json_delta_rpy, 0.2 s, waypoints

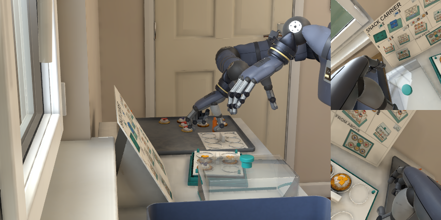R 556 -28 883, 0 0 -100, 96 -28 0, 36, tips 15 12 111, 16 82 112, 6 44 74, -10 40 66, -22 39 59. L 534 321 1052, 0 0 -100, -100 0 0, 96, tips 15 12 123, 21 -106 124, 4 -106 125, -13 -107 122, -28 -104 102. Base. Camera 1061 1617 1411, -21 -94 -26, -98 22 0

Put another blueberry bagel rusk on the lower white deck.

{"right": {"position": {"x": -16.0, "y": -52.6, "z": -1.1}, "rotation": {"roll": -0.3, "pitch": 0.4, "yaw": -3.5}, "thumb": {"thumb_x": 0.0, "thumb_y": 0.0, "thumb_z": -0.1}, "middle": {"middle_x": 0.0, "middle_y": -0.2, "middle_z": -0.5}, "ring": {"ring_x": 0.0, "ring_y": 0.1, "ring_z": 0.2}, "little": {"little_x": 0.2, "little_y": -0.6, "little_z": -0.6}}, "left": {"position": {"x": -0.1, "y": -0.1, "z": 0.2}, "rotation": {"roll": 0.1, "pitch": 0.0, "yaw": 0.0}}, "base": {"forward": 0.1, "left": 0.0, "turn_left": 0.0}}
